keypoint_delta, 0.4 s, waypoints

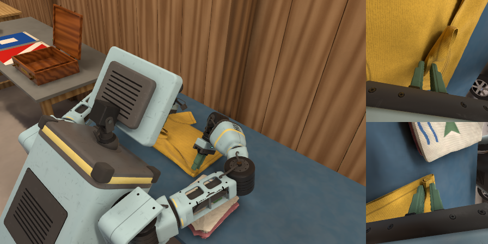R 80 846 863, -40 81 -42, -56 -58 -58, 13. L -84 840 1144, -32 89 -33, -61 -46 -64, 14. Base. Camera 872, 2 58 81, 100 -3 0

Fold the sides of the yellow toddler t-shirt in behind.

R522462524572528574555550556 L526469522542533542561516562
